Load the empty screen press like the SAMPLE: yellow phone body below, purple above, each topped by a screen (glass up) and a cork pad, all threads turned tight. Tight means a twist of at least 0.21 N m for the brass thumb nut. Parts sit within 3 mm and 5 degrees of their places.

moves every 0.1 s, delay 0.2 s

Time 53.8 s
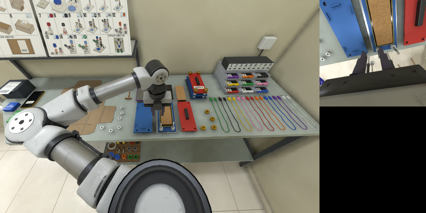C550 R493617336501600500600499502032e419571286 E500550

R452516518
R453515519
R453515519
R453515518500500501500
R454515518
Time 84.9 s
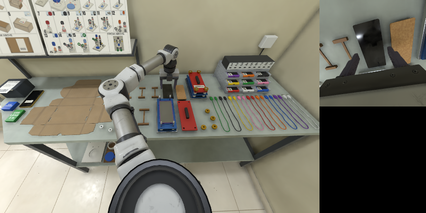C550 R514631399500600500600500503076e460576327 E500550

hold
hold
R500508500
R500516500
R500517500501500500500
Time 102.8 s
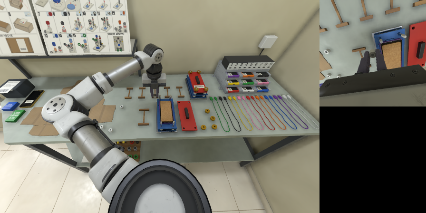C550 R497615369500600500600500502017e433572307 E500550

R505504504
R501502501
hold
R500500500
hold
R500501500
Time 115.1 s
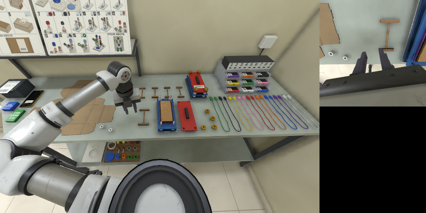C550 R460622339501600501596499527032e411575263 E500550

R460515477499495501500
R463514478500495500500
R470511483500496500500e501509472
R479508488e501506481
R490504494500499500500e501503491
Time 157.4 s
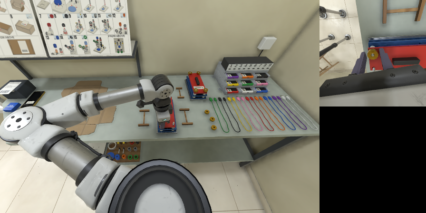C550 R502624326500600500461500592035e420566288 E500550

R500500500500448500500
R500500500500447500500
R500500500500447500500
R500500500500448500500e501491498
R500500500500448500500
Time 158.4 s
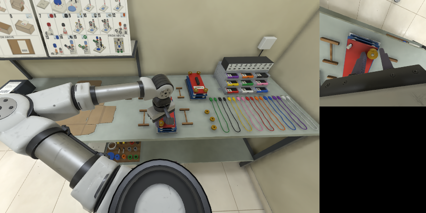C550 R502624326501600501429501429035e422552286 E500550

R500500500500469500500
R500500500500489500500
hold
R500500500500500500485
hold
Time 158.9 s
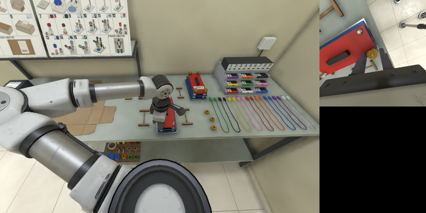C550 R502624326501600500479501402035e423549285 E500550

hold
hold
hold
hold
R500500500500504500500
R500500500500522500493
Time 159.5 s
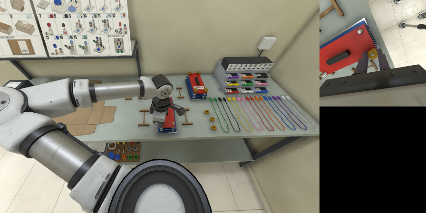C550 R502624326501600501479501402026e423549285 E500550

R500500500500542500500
R500500499500551500500
R500500499500552500500e498515503
R500500499500552500500
R500500499500552500500
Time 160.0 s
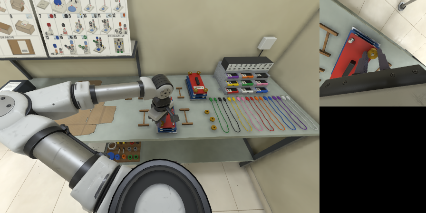C550 R502624326501600500420501440025e422554286 E500550

R500500499500552500500
R500500499500553500500
R500500499500553500500e496515501
R499500499500552500500
R499500499500552500500
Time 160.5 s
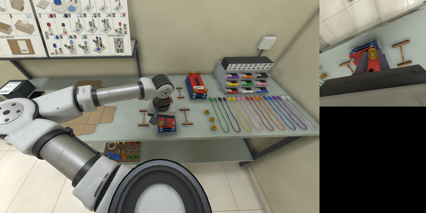C550 R502624327500600500405500533025e421561287 E500550

R499500499500553500500
R499500499500553500500
R499500499500552500500
R499500500500552500500
R499500500500552500500e499513501
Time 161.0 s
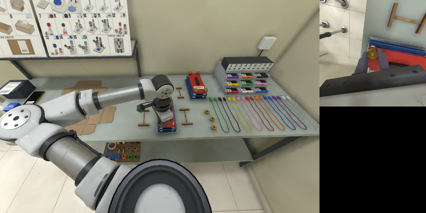C550 R502624326501600501474499597025e420567288 E500550

R499500500500552500500
R499500500500553500500
R499500500500553500500
R499500501501552500500
R499500501501552500500
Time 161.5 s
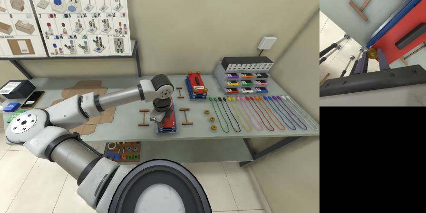C550 R502624326501600500566499575025e420572289 E500550

R499500501500552500500
R499500501500552500500
R499500501500552500500
R500500501501553500500e501511501
R500500501501553499500
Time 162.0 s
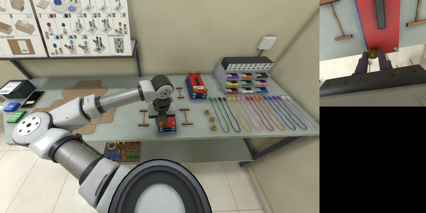C550 R502624326500600500599500488025e420575289 E500550

R500500501500552499500
R500500501500548500510
R500500501500531500500
R500500501500513500500
hold
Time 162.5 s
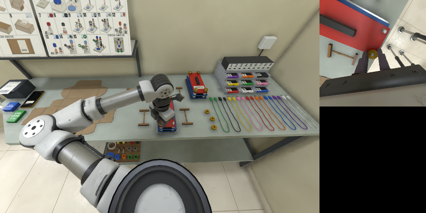C550 R502624326500600500556500417025e420579289 E500550

hold
hold
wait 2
R500500500500478500500
R500500500500456500500
R500500500500448500500
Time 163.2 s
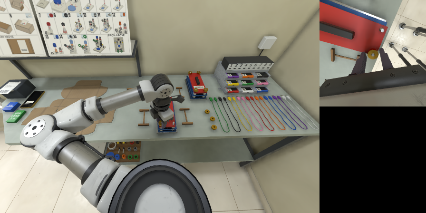C550 R502624326500600500557500418035e420578289 E500550

R500500499500448500500e499495499
R500500499500448500500
R500500500500448500500
R500500500500447500500
R500500500500447500500
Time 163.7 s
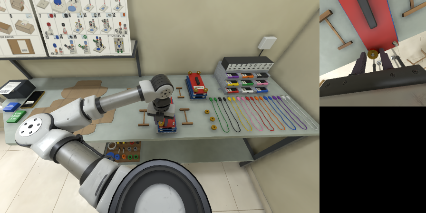C550 R502624326500600501600500500035e420575289 E500550

R500500500500448500500
R500499500500448500500e499495499
R500499500500447500500
R500500500500447500500
R500501500500448500500
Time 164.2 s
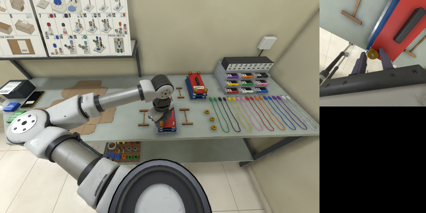C550 R502625326500600501556499583035e420571288 E500550

R500500500500448500500
R500500500500448500500
R500500500500447500500
R500500500500447500500
R500499500500448500500
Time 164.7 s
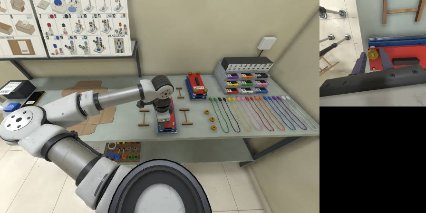C550 R502625326500600500462500592035e420566288 E500550

R500500500500448500500e500493498
R500500500500448500500
R500500500500447500500
R500500499500447500500
R500500499500448500500
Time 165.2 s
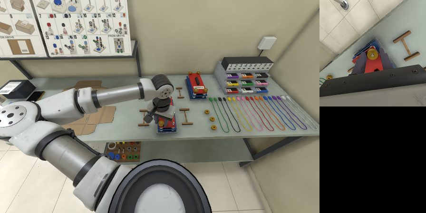C550 R502624326500600500402500520035e421560287 E500550

R500500500500448500500
R500500501500448500500
R500500500500447500500e502489498
R500500500500447500500
R500500500499451500500
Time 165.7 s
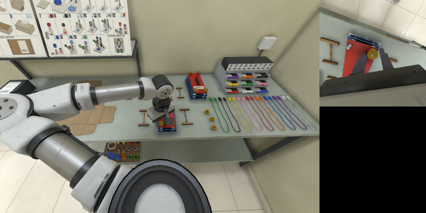C550 R502624326501600501429501429035e422553286 E500550

R500499500499470500500
R500500500500489500500
R500500500
R500500500500500500485
hold
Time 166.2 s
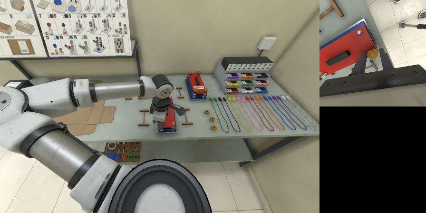C550 R502624326501600500479500402035e423549285 E500550

hold
hold
hold
hold
R500500499500504500492
R500500499500522500500
